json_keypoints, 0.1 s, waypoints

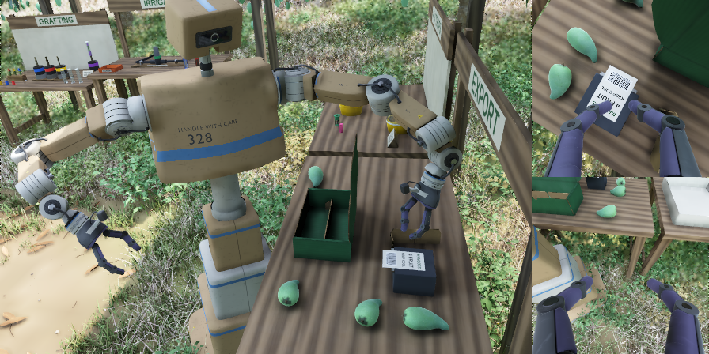R 288 -337 184, 34 64 -69, 88 -47 0, 80, tips 0 -49 146, 0 48 147. L 457 436 159, 1 -39 -92, -100 0 -2, 24, tips 0 20 146, 0 -20 147. Base. Camera 1297 -168 921, -85 21 -49, 29 95 -9
{"right": {"points": [248.0, -412.9, 267.0, 244.2, -313.3, 183.5, 332.6, -360.1, 183.6], "thumb": [0.0, -48.8, 146.4], "index": [0.0, 47.9, 146.8]}, "left": {"points": [455.2, 483.1, 269.3, 435.0, 436.3, 158.4, 478.7, 436.2, 159.1], "thumb": [0.0, 20.4, 145.8], "index": [0.0, -19.9, 146.8]}, "base": [0.0, 0.0, 0.000]}

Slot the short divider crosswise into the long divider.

{"right": {"points": [248.1, -414.1, 266.5, 244.1, -314.5, 182.9, 333.1, -361.2, 183.4], "thumb": [0.0, -48.6, 146.4], "index": [0.0, 48.2, 146.8]}, "left": {"points": [400.8, 525.4, 260.8, 370.6, 489.6, 148.2, 413.1, 480.1, 148.3], "index": [0.0, -20.0, 146.8]}}
